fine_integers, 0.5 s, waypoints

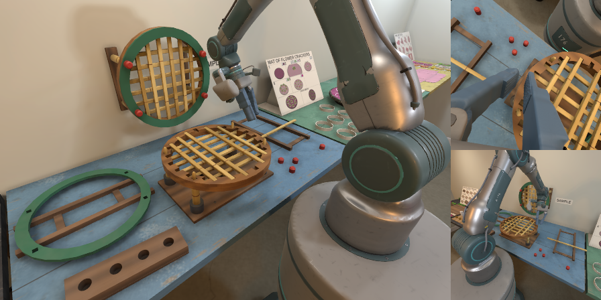R 482 -44 181, -46 -20 -86, -46 89 5, 15. Base. Camera -91 427 516, 71 -45 -54, -53 -85 0
48236,-4425,18106,6407,-25384,1075,1464,0,0,0

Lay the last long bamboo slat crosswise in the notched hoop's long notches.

52140,-14760,16358,13629,-22805,3369,1764,38,1,0
